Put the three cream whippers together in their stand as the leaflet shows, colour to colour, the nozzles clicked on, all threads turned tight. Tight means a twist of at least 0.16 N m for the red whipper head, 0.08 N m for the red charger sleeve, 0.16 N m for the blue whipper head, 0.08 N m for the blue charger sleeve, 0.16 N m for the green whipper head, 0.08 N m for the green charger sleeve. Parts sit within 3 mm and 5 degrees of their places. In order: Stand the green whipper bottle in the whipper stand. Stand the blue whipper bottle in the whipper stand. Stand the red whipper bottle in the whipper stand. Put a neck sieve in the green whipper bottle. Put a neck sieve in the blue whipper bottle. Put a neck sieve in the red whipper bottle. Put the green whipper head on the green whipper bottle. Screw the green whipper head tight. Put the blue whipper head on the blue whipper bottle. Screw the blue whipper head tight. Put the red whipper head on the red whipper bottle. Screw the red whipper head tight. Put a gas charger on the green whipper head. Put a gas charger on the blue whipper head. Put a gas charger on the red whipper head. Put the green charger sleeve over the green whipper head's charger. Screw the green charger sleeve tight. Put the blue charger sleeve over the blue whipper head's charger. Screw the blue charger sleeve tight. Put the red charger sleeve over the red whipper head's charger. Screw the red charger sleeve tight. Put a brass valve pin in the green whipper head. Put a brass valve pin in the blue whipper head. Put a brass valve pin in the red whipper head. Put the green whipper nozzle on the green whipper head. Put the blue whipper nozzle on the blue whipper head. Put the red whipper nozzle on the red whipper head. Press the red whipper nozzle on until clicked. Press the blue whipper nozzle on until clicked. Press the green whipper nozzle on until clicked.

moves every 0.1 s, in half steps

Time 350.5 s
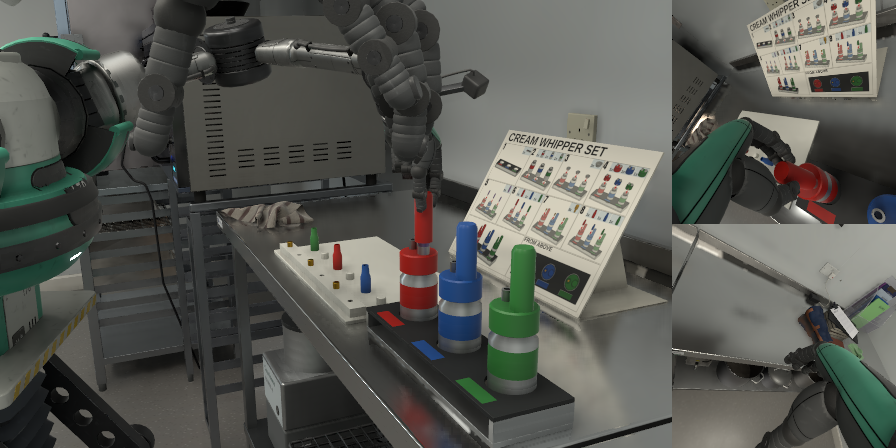C514 R492505326500600500599500486096t515488623i521606624m504606625r487607622l472604602e412511293 L529551484500600501463500407018t515472624i524439625m507438625r490457556l478458551e459495520

hold
hold
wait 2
L499502502e497494501
L499506502497500501500
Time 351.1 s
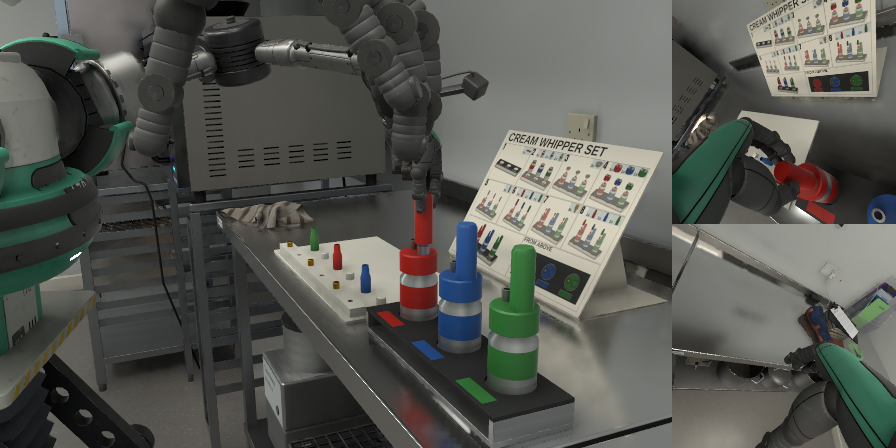C514 R492506326500600500599500486096t515488623i521606624m504606625r487607622l472604602e412511293 L529551484500600500463500407018t515472624i524439625m507438625r490457556l478458551e459494520

L497510501
L497512501
L500512500
L500512500
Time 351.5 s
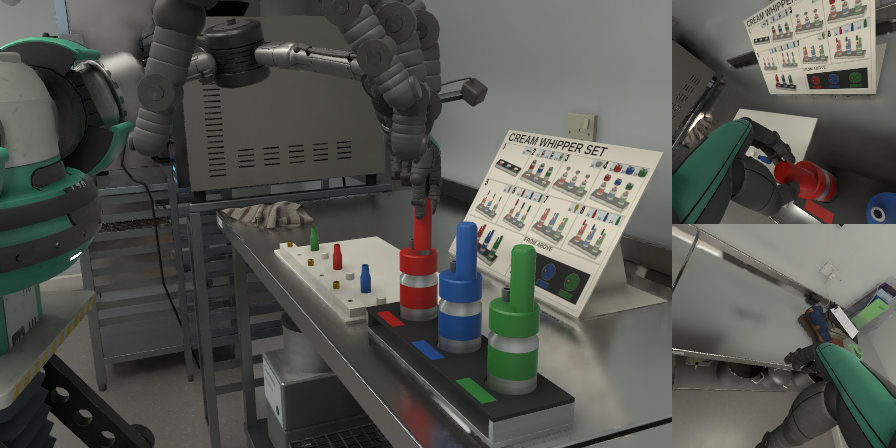C514 R492505326500600500599500486096t515488623i521606624m504606625r487607622l472604602e412511293 L529554484499600499463499407018t515472624i524439625m507438625r490457556l478458551e459495521

L500510500
L498506499
L500500500
hold
